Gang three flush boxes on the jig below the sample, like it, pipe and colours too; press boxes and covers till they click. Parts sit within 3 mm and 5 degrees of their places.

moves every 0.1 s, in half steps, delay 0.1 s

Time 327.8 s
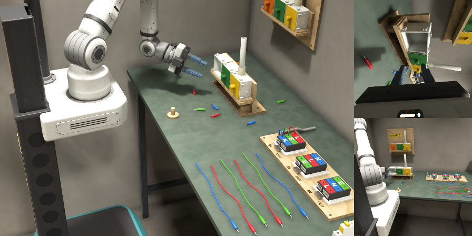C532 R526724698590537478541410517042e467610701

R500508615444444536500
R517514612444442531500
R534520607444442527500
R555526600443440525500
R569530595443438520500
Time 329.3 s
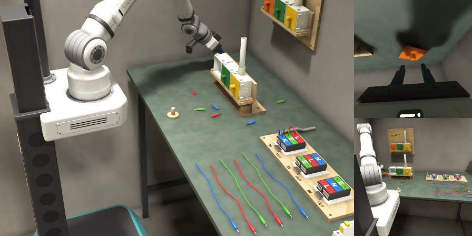C532 R554739754568571521470500595042e479620702

hold
R505512502500498500494
R512526505500498500486
R519536505
R520538507
R516530505
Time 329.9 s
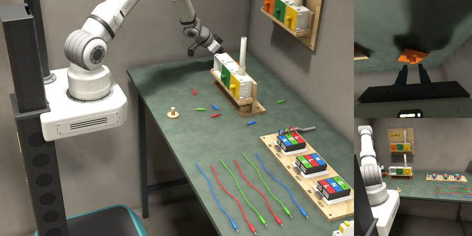C532 R557745755567571522469500595028e483627704

R511520503
R505510502
R500502500
hold
R500498500500500500472
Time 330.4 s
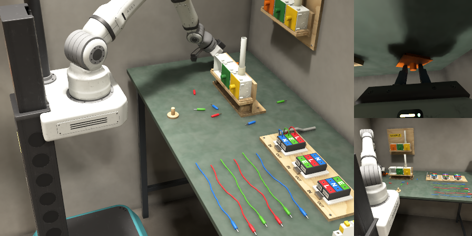C532 R559748756567571522469500595028e484629705

hold
hold
hold
hold
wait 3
R499488498
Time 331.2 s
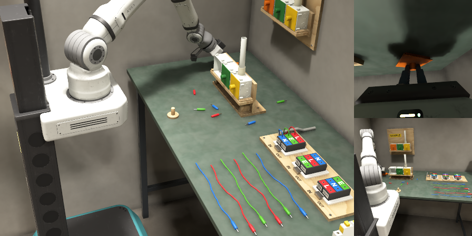C532 R559748756567571522469500595016e484630705

R496476497503502501500
R482462487515516506500
R464454477525532509500
R449452466538548511500
R438460459547558515500
